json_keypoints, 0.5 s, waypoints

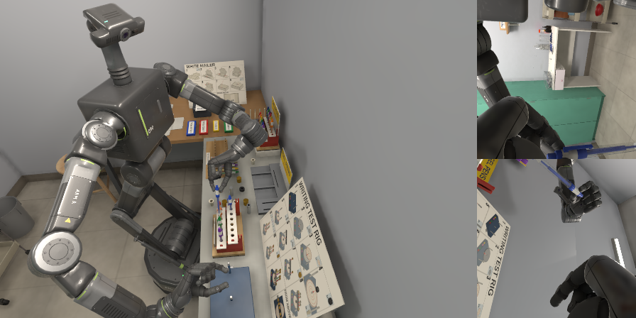R 459 -431 234, 97 21 16, -25 87 42, 9, tips 15 30 124, 16 64 125, 6 44 74, -10 41 66, -21 39 60. L 364 -177 298, 4 -74 -67, 99 14 -9, 1, tips 16 -35 124, 16 -57 125, 6 -45 62, -10 -43 56, -22 -41 51. Base. Camera 599 -689 928, -21 71 -67, 97 25 -4
{"right": {"points": [343.0, -455.2, 214.5, 462.6, -443.4, 227.6, 455.1, -417.8, 240.0], "thumb": [15.2, 29.7, 124.4], "index": [15.6, 64.4, 125.3], "middle": [6.3, 43.8, 73.8], "ring": [-9.8, 40.5, 65.7], "little": [-21.0, 38.7, 59.8]}, "left": {"points": [358.4, -88.6, 378.4, 374.1, -175.6, 296.7, 353.0, -178.6, 298.5], "thumb": [16.1, -34.8, 124.0], "index": [16.3, -57.3, 125.3], "middle": [6.4, -45.1, 62.4], "ring": [-10.4, -42.5, 56.1], "little": [-21.6, -41.3, 51.0]}, "base": [0.0, 0.0, 0.000]}

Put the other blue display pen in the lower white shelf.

{"right": {"points": [343.1, -454.6, 214.8, 462.6, -442.8, 228.0, 455.1, -417.0, 240.4], "thumb": [14.9, 29.7, 124.5], "index": [15.1, 64.6, 125.2], "middle": [6.1, 43.9, 73.5], "ring": [-9.8, 40.6, 65.5], "little": [-20.7, 38.6, 59.9]}, "left": {"points": [365.9, -117.5, 309.7, 379.8, -208.8, 232.5, 359.9, -209.9, 232.8], "thumb": [16.5, -45.8, 120.3], "index": [17.9, -46.3, 121.5], "middle": [6.4, -45.0, 62.3], "ring": [-10.6, -42.8, 55.7], "little": [-21.1, -41.3, 51.0]}, "base": [-0.2, -0.1, 0.000]}
